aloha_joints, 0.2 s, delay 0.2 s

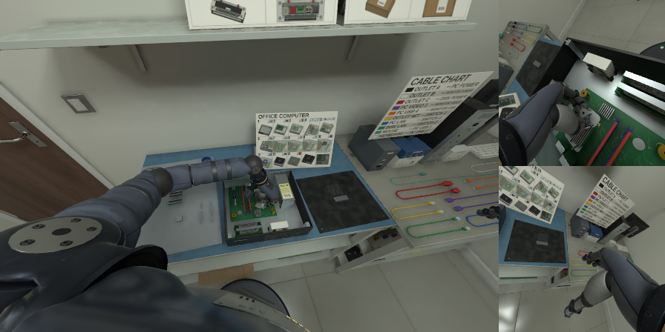R joints 83 101 -73 129 -101 64 -149, 410 -409 374, 0 0 -100, 100 0 0, 96, tips 15 -12 123, 21 106 124, 4 106 125, -13 107 122, -28 104 102. L joints 46 33 -69 88 68 -64 -38, 478 101 64, -2 23 -97, -9 97 23, 13, tips 15 -33 124, 24 -61 125, 6 -61 124, -10 -40 64, -21 -39 58. Torso joints 819. Base. Camera 122 29 727, 60 24 -76, 37 -93 0
[0.796, 0.569, -1.201, 1.543, 1.193, -1.122, -0.663, 0.13, 0.015, -0.033, 0.124, 0.024, -0.061, 0.125, 0.006, -0.061, 0.124, -0.010, -0.040, 0.064, -0.021, -0.039, 0.058, 1.440, 1.769, -1.275, 2.250, -1.766, 1.120, -2.593, 1.00, 0.015, -0.012, 0.123, 0.021, 0.106, 0.124, 0.004, 0.106, 0.125, -0.013, 0.107, 0.122, -0.028, 0.104, 0.102, 0.819, 0.000, 0.000, 0.000]

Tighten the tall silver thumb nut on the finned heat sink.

[0.928, 0.439, -1.311, 1.338, 1.437, -1.412, -1.625, 0.00, 0.018, -0.064, 0.110, 0.022, -0.045, 0.119, 0.005, -0.048, 0.118, -0.010, -0.040, 0.060, -0.020, -0.039, 0.054, 1.441, 1.773, -1.275, 2.252, -1.764, 1.119, -2.595, 1.00, 0.015, -0.012, 0.123, 0.021, 0.106, 0.124, 0.004, 0.106, 0.125, -0.013, 0.107, 0.122, -0.028, 0.104, 0.102, 0.819, 0.000, 0.000, -0.001]
